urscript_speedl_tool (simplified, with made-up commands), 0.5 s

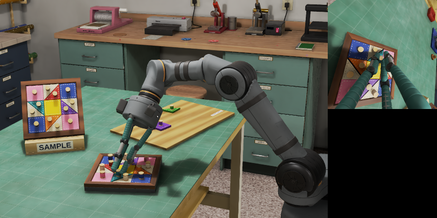R -133 595 1186, -39 73 -56, -41 -68 -60, 16. Camera 641, -1 34 94, 100 2 0

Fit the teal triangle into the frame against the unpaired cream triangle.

speedl(in_tool([0.000, 0.000, -0.001, 0.00, 0.00, 0.00]), a=5)
rq_move(193)
